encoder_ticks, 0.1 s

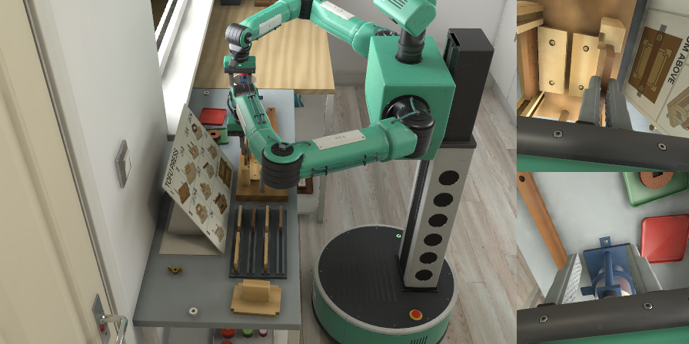R joints 102 48 -97 103 -82 90 -36, 583 -245 180, 0 0 -100, 100 0 0, 50. L joints 93 29 -92 104 93 -88 -15, 547 75 133, -1 -1 -100, 100 0 -1, 7. Torso joints 572. Base. Camera 438 1539 1219, 4 -78 -63, -100 -4 -1
3204,2594,948,3219,1112,3074,1644,50,3108,2381,998,3234,3104,1043,1879,7,572,0,0,2048

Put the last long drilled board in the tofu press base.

3202,2594,947,3219,1110,3071,1644,50,3085,2380,983,3234,3077,1064,1881,0,575,0,0,2048
